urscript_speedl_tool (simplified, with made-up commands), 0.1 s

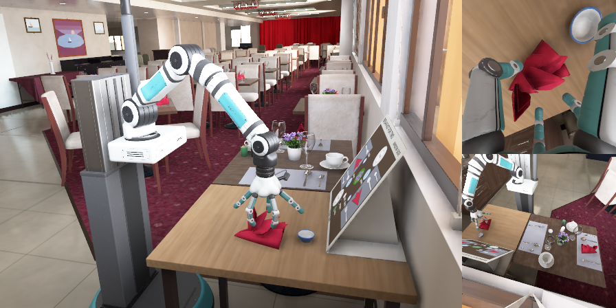R 91 570 1105, -1 100 0, -27 0 -96, 94, tips 0 -55 147, 113 -37 129, 32 44 147, -32 44 147, -111 -36 131. Base. Camera 659, -1 30 95, 100 4 0

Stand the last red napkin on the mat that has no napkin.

speedl(in_tool([0.000, 0.003, 0.066, 0.00, 0.00, 0.00]), a=5)
rq_move(103)
set_thumb([0.000, 0.000, 0.000])
set_index([0.000, 0.000, 0.000])
set_middle([0.000, 0.000, 0.000])
set_ring([0.000, 0.000, 0.000])
set_little([0.000, 0.000, 0.000])
set_base([0.000, 0.000, 0.00])
